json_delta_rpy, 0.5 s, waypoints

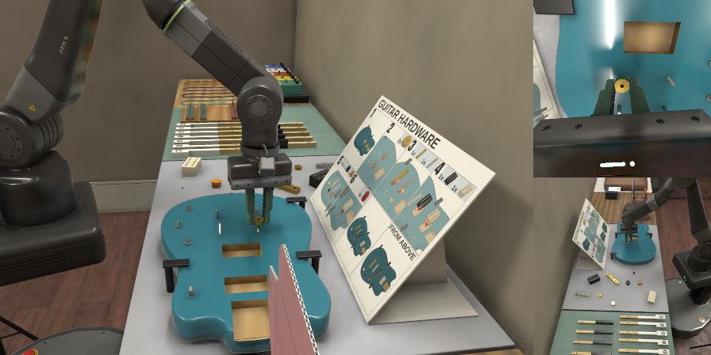R 444 -293 886, 0 0 -100, -98 21 0, 19. Camera 149 -920 1303, 40 81 -43, 90 -44 2

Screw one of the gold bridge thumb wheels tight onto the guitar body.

{"arm": {"position": {"x": -0.4, "y": 0.0, "z": -17.7}, "rotation": {"roll": 0.1, "pitch": -0.2, "yaw": -16.5}, "grip": 0.00}}
